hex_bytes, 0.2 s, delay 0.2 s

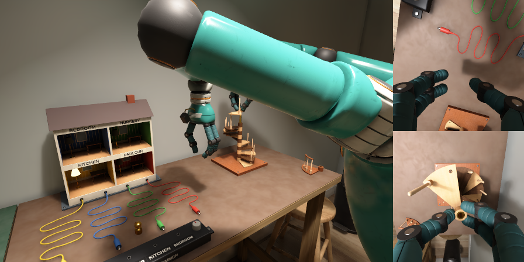R 175 159 852, -2 100 1, -58 -2 81, 6, tips 0 -12 145, 12 11 146, -12 12 146. L 10 246 618, 0 100 1, -76 0 65, 30, tips 0 24 145, 12 -23 146, -12 -23 146. Base. Camera 1183, -1 29 96, 100 2 0

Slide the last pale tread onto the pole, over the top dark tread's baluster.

7FC8038198007FE85EFFF800800800800800800800800800800800800800800800C25800800800800800800800800800800800800
